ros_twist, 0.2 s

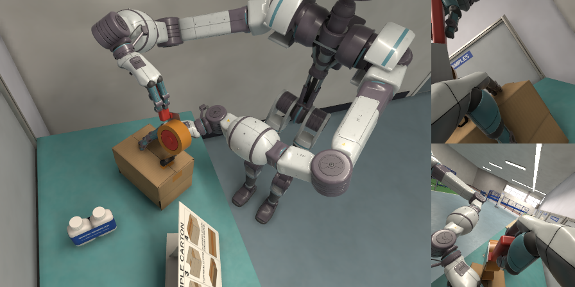R 625 -294 416, -3 35 -94, 28 90 33, 11, tips 22 42 153, 32 77 154, 6 70 153. L 617 -312 161, 48 -31 -82, -70 43 -57, 119, tips 22 14 152, 30 -130 153, 6 -132 154. Base. Camera 1120 205 1137, -54 -29 -79, -60 79 11

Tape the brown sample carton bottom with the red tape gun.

right_twist: {linear: {x: -0.001, y: -0.125, z: 0.135}, angular: {x: 0.03, y: -0.05, z: -0.04}}
right_gripper: {position: 0.000}
right_thumb: {thumb_x: 0.000, thumb_y: 0.000, thumb_z: 0.000}
right_index: {index_x: 0.000, index_y: 0.000, index_z: 0.000}
right_middle: {middle_x: 0.000, middle_y: 0.000, middle_z: 0.000}
left_twist: {linear: {x: 0.000, y: 0.000, z: 0.000}, angular: {x: 0.00, y: 0.00, z: 0.00}}
left_gripper: {position: 0.110}
left_thumb: {thumb_x: 0.004, thumb_y: -0.006, thumb_z: 0.001}
left_index: {index_x: 0.005, index_y: 0.001, index_z: 0.003}
left_middle: {middle_x: 0.002, middle_y: 0.006, middle_z: 0.003}
cmd_vel: {linear: {x: 0.000, y: 0.000}, angular: {z: 0.00}}
